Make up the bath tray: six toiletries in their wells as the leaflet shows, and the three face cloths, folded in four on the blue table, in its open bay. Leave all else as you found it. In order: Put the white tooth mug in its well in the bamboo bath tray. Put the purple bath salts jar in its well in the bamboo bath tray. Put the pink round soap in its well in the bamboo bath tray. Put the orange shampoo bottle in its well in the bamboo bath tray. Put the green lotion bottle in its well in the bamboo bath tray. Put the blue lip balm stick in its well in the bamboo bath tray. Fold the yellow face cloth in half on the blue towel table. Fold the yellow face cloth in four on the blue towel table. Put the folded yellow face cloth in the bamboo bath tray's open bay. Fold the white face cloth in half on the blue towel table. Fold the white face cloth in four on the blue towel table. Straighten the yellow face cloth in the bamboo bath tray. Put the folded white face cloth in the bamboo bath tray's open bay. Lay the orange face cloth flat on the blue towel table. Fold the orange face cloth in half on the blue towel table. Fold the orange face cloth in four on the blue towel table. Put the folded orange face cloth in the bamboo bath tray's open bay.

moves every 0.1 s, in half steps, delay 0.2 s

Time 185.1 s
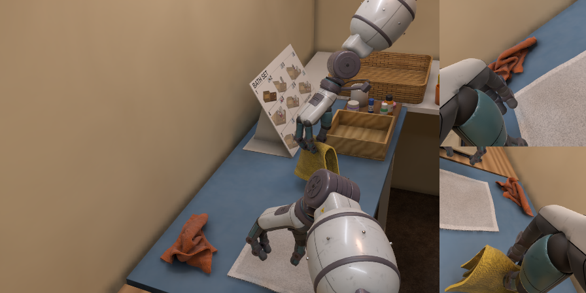C531 R557687555499600499411499455005t520541653i530566655m506567654e657555594 L522700457498600501589502455052t521478653i530406655m506405654e555655328

R517498498503532499500e426422423
R516498500501530498500e456454451
R518500501501530498500e482474474
R520502502500530500500e493486487
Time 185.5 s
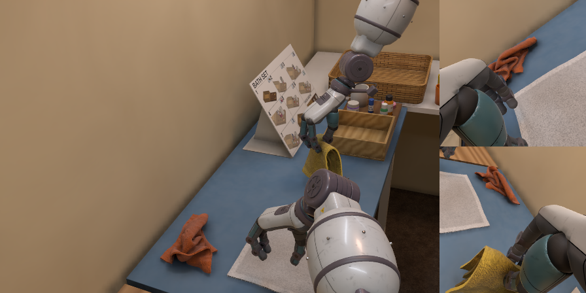C531 R560686555499600499403499477005t519541653i530566655m506567654e643536579 L522700457498600501589502455052t521478653i530406655m506405654e555655328

R517500503500524500500e499492493
R508498502500514500500
hold
hold
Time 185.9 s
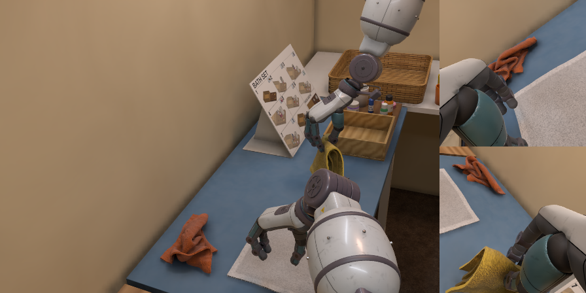C531 R564685556499600499400499498005t519541653i530566655m506567654e641532576 L522700457498600501589502455052t521478653i530406655m506405654e555655328

hold
L500500500
hold
hold
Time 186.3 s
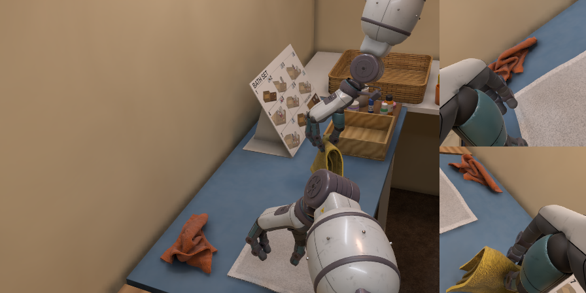C531 R564686556500600499400500499005t519541653i530566654m506567654e641532575 L522700457498600501589502455052t521478653i530406655m506405654e555655328

hold
hold
hold
hold
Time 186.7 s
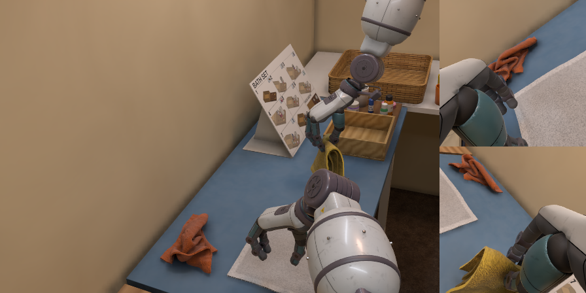C531 R564686556500600499400500499005t519541653i530566654m506567654e641532575 L522700457498600501589502455052t521478653i530406655m506405654e555655328

hold
hold
hold
hold
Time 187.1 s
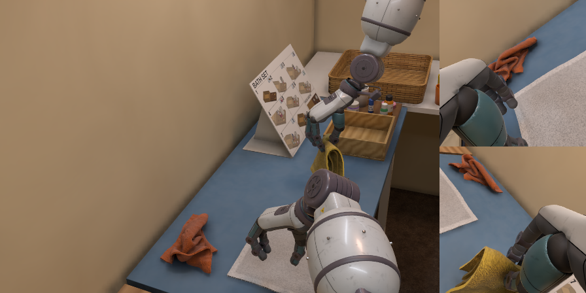C531 R564686556500600499400500499005t519541653i530566654m506567654e641532575 L522700457498600501589502455052t521478653i530406655m506405654e555655328

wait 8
R500498500
R502494501
R503492502500498500500
R504490505
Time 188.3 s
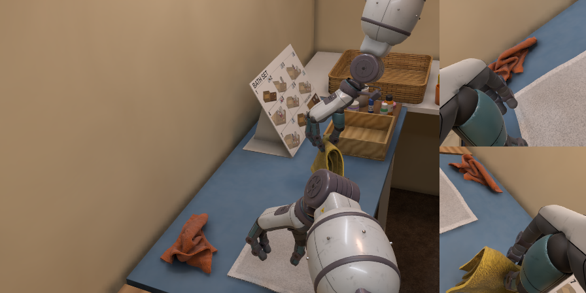C531 R564685556500600499400500499005t519541653i530566654m506567654e641532575 L522700457498600501589502455052t521478653i530406655m506405654e555655328

R506488506500498500500
R508484507500498500500
R510480508500498500500e517484494
R511478509500496500500e520480493
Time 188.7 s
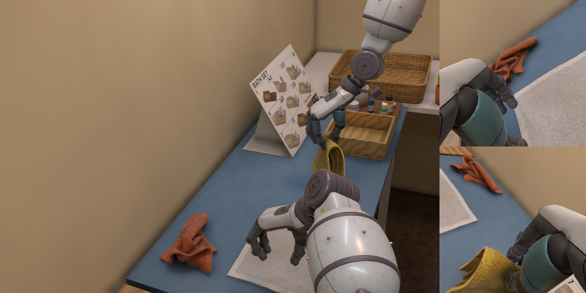C531 R565683556499600499400499497005t519541653i530566654m506567654e645530575 L522700457498600501589502455052t521478653i530406655m506405654e555655328

R516476509500496500500
R517474510500496500500
R521474512500494500500e537482500
R524474511501492498500
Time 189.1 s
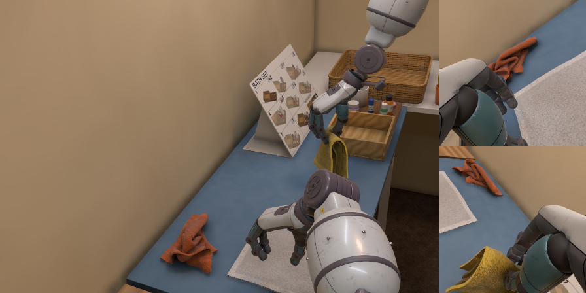C531 R567679558499600500400499495005t519541653i530566655m506567654e650527575 L521700457498600501589502455052t521478653i530406655m506405654e555655328

R525474512501492498500
R528476511500494500500e551490508
R529480514500494500500e552494509
R530482512500492500500e550496509
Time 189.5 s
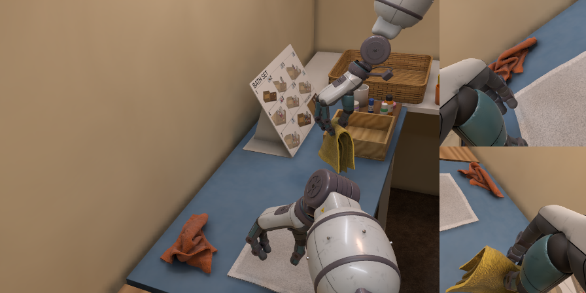C531 R572674560500600500401500490005t519541653i530566655m506567654e659524576 L522700457498600501589502455052t521478653i530406655m506405654e555655328

R528488511498492499500e551504512
R526488510500492500500e550504514
R528496511499494497500e548514517
R524494511500494500500
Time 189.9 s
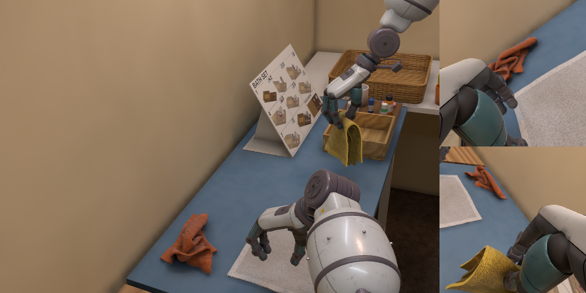C531 R578670563499600500401499485005t519541653i530566655m506567654e669524578 L522700457498600501589502455052t521478653i530406655m506405654e555655328

R524502511501494498500
R520502509500494500500
R517502507e548530524
R513504505500496500500e552540529
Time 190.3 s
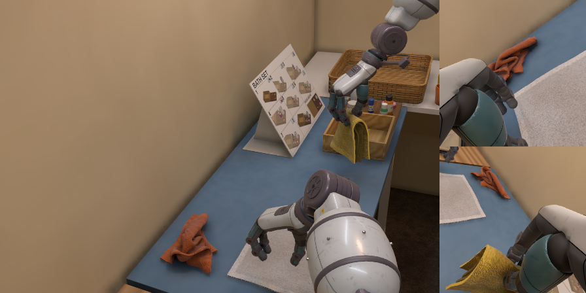C531 R583670565500600500402500480005t519541653i530566655m506567654e679528582 L522700457498600501589502455052t521478653i530406655m506405654e555655328

R510506506e557550534
R509504505500498500500e562564537
R507504504500498500500e563568535
R505504503e559572533
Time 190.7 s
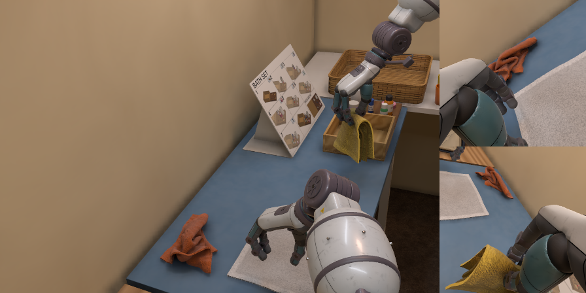C531 R586671566500600500402500478005t519541653i530566655m506567654e690537588 L521700457498600501589502455052t521478653i530406655m506405654e555655328

R503504504500498500500e560574531
R501504503e555578528
R503508502e552584526
R502504501e554586523
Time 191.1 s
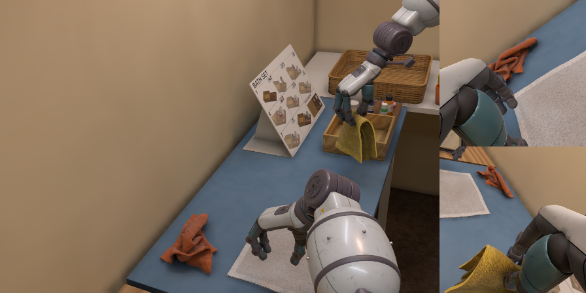C531 R587672566500600500403500477005t520541653i530566655m506567654e702552595 L522700457498600501589502455052t521478653i530406655m506405654e555655328

R503504504500498500500e548588520
R503506502e546592516
R501504503e539594512
R501508503e540598511
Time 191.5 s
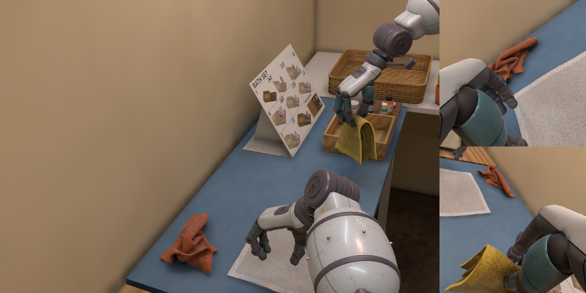C531 R587673567500600499403500476005t520541653i530566655m506567654e710566598 L522701457499600501589502455052t521478653i530406655m506405654e555655328

R499506502e533600507
R501506503e530600503
R505506507e530600499
R504500509502502501500e529600493
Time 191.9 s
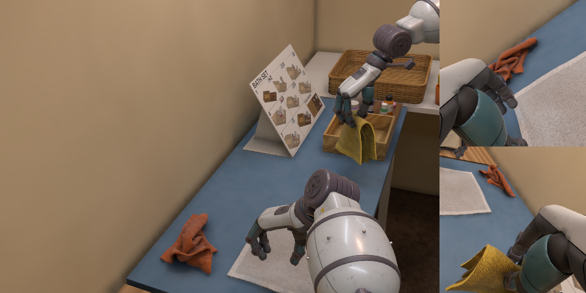C531 R587674567500600499403500476005t520541653i530566655m506567654e719590600 L522700457498600501589502455052t521478653i530406655m506405654e555655328

R503500506e522600489
R501504498e513600489
R494502494500498500500e500584491
R492504493e493522501
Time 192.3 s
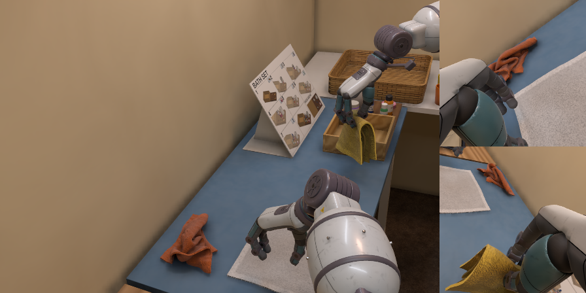C531 R588675568500600500403500477005t520541653i530566655m506567654e724611598 L522700457498600501589502455052t521478653i530406655m506405654e555655328

R494506499e487472507
R494514503e490478506
R487520507500502500500e489532499
R481522505500504500500e488576493
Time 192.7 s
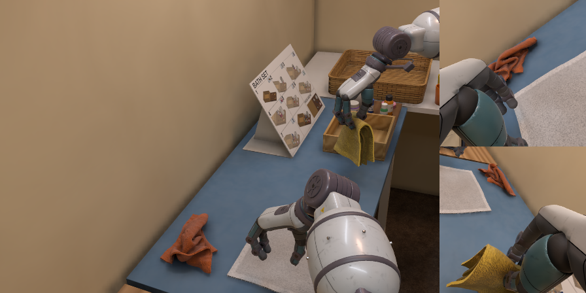C531 R587676567500600500403500476005t520541653i530566655m506567654e722612599 L521700457498600501589502455052t521478653i530406655m506405654e555655328

R477520504500504500500e483588490
R476516503500504500500e480588487
R474510502500506500500e476584485
R473508499500506500500e473582483
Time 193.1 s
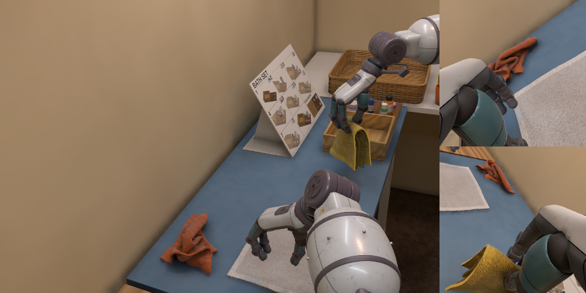C531 R583681568500600499403500478005t520541653i530566655m506567654e719628597 L522701457498600501589502455052t521478653i530406655m506405654e555655328

R474510497503506499500e469578483
R471504498503506499500e466572483
R470504497500508500500e464568482
R468502496500508500500e462564481
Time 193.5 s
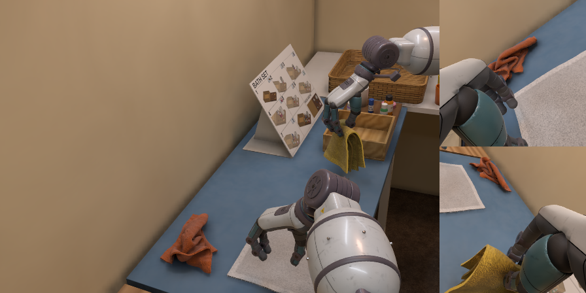C531 R578682568500600500402500482005t519541653i530566655m506567654e713644593 L522700457498600501589502455052t521478653i530406655m506405654e555655328

R469500494502508501500e461558480
R471498495502506501500e461554480
R472500493500506500500e461552480
R472496493500508500500e458546481
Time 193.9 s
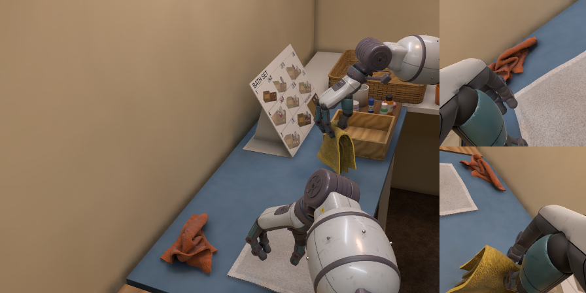C531 R571682567500600500401500487005t519541653i530566655m506567654e705656590 L521700457498600501589502455052t521478653i530406655m506405654e555655328

R472494493500508500500e460540482
R473496494502508501500e462536481
R476494494502506501500e464532482
R479494493501506498500e463530484
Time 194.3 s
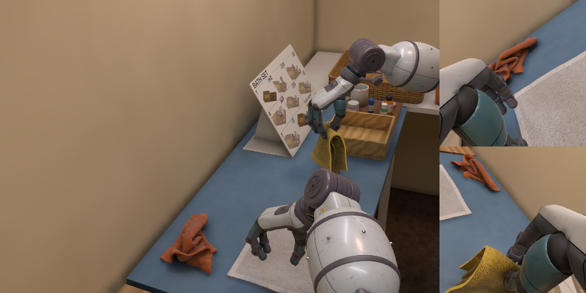C531 R566682566500600499400500491005t519541653i530566655m506567654e699663587 L522700457498600501589502455052t521478653i530406655m506405654e555655328

R479494493501506498500e465526485
R481494494500506500500e469522485
R482492495e475518488
R487494495500504500500e478518490
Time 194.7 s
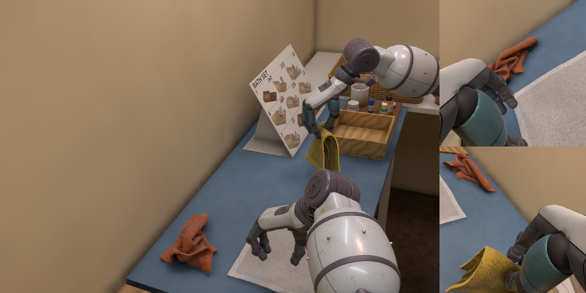C531 R561681565500600500400500496005t519541653i530566654m506567654e690670583 L522700457498600501589502455052t521478653i530406655m506405654e555655328

R490496494502504501500e480514491
R489494496502504501500e483510493
R491496495e485508494
R495498497500502500500
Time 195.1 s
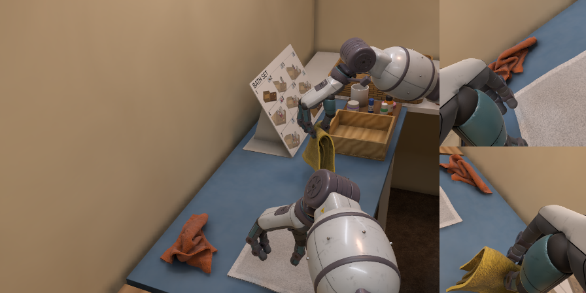C531 R558680564500600500400500499005t519541653i530566654m506567654e686673581 L522700457498600501589502455052t521478653i530406655m506405654e555655328

R498500499
hold
hold
hold
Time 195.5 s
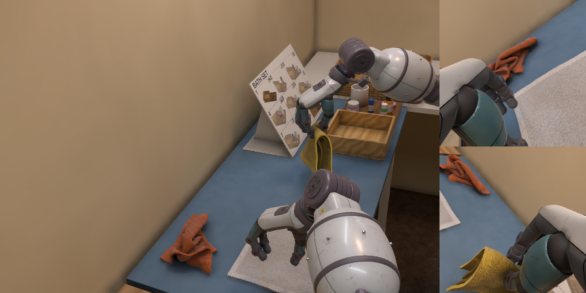C531 R557679563500600500400500500005t519541653i530566654m506567654e685673580 L522700457498600501589502455052t521478653i530406655m506405654e555655328

hold
hold
hold
hold
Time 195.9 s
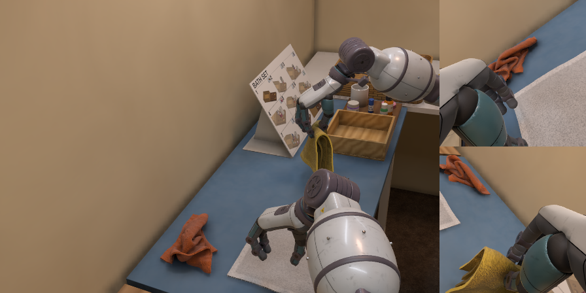C531 R557679563500600500400500500005t519541653i530566654m506567654e685673580 L522700457498600501589502455052t521478653i530406655m506405654e555655328

hold
hold
hold
hold
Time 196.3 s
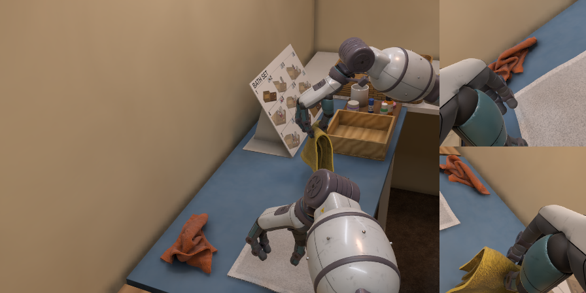C531 R557679563500600500400500500005t519541653i530566654m506567654e685673580 L522700457498600501589502455052t521478653i530406655m506405654e555655328

hold
hold
hold
hold
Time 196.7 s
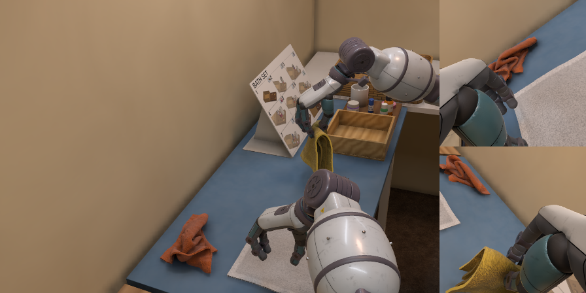C531 R557679563500600500400500500005t519541653i530566654m506567654e685673580 L522700457498600501589502455052t521478653i530406655m506405654e555655328

hold
hold
hold
hold
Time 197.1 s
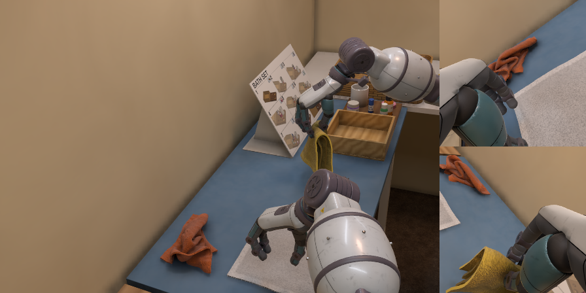C531 R557679563500600500400500500005t519541653i530566654m506567654e685673580 L522700457498600501589502455052t521478653i530406655m506405654e555655328

hold
hold
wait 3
R500506500498506495500
R501514498498512492500
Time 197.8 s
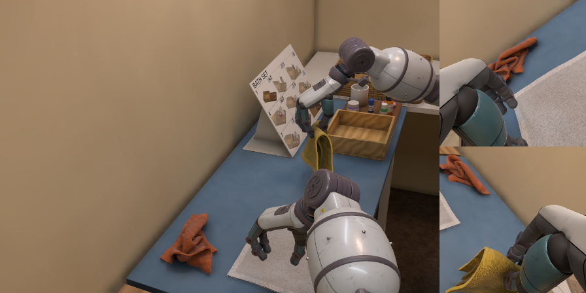C531 R557679563500600500400500500005t519541653i530566654m506567654e685673580 L522700457498600501589502455052t521478653i530406655m506405654e555655328

R500524496498520487500
R500530496497526485500
R500534496496530482500
R499534497496530482500m500492497
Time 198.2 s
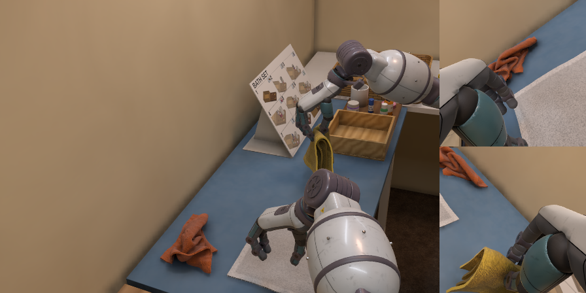C531 R558682563506600498401506509005t519541653i530565654m506567654e683674580 L522700457498600501589502455052t521478653i530406655m506405654e555655328

R497534498496530482500
R491532500498528483500i499484494
R485532503498522483500t506526491
R477530508497514485500m501492496
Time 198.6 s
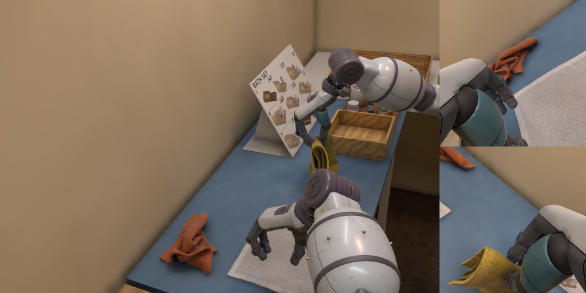C531 R558690562519598492407520532005t518541653i530565654m505567654e675678576 L522700457498600501589502455052t521478653i530406655m506405654e555655328

R470528513497508489500m501491496
R464526515498502492500t506527491
R463522514498500492500i499485493
R464520515497500494500
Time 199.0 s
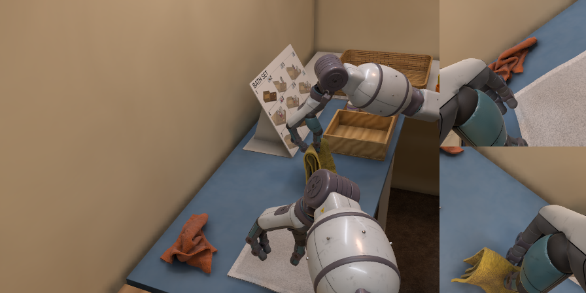C531 R552696564526596488412529537004t518540653i530564655m506566654e667678575 L522700457498600501589502455052t521478653i530406655m506405654e555655328

R464520515498500495500
R464524515498500495500
R464524515
R466526516i497485494
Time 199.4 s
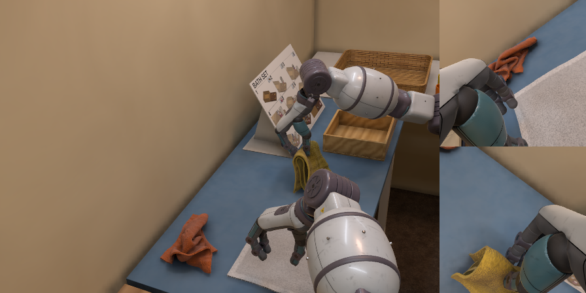C531 R545700567531594487413534537004t519540654i532564654m506566654e659678573 L522700457498600501589502455052t521478653i530406655m506405654e555655328

R467526514
R469528515501500503500
R470528513t506528491
R471530511501500503500
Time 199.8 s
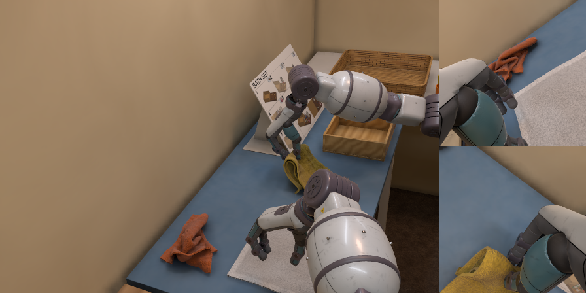C531 R538705570531594486413534536004t518540654i529564654m506566654e654678571 L522700457498600501589502455052t521478653i530406655m506405654e555655328

R469528510
R470530513503500504500i500484493
R470528513
R471528511
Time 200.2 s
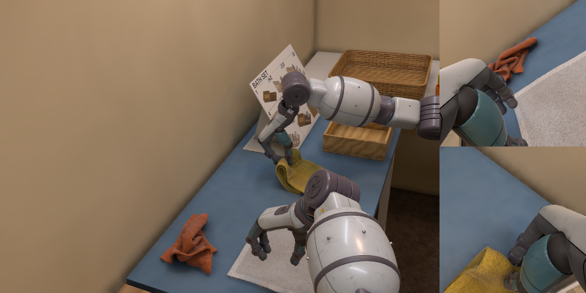C531 R532711572530594487413533536004t518540654i529564655m506566654e650679569 L522700457498600501589502455052t521478653i530406655m506405654e555655328

R476522510
R482518508
R491510504501500503500
hold
